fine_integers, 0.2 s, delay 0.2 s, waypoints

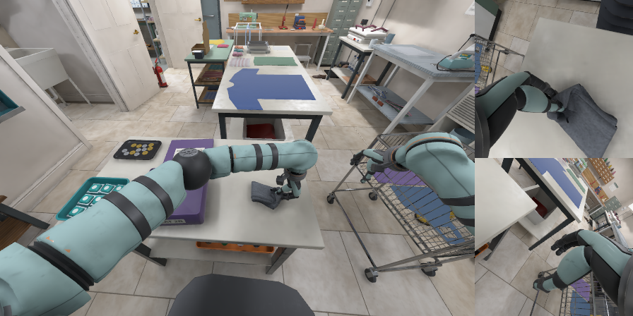R 489 -356 131, 0 1 -100, 100 0 0, 60, tips 13 3 105, 18 76 105, 3 75 105. L 436 -108 38, 19 54 -82, 28 77 57, 0, tips 14 -34 106, 18 -49 106, 4 -44 107. Base. Head 6 41. Camera 125 5 544, 68 8 -73, 10 -100 -1
48884,-35631,13118,-22217,-22156,-102,5977,1282,309,10475,1802,7570,10538,330,7522,10533,43576,-10774,3788,4967,28654,9067,0,1438,-3398,10608,1802,-4895,10597,389,-4355,10734,0,0,0,987,7199

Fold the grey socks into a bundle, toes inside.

48816,-35616,13142,-22148,-22195,36,5909,1287,349,10470,1798,7592,10537,334,7544,10535,43586,-10601,3756,4937,28660,8992,40,1342,-5117,9996,1723,-3955,10270,383,-3616,10358,34,21,1,989,7199
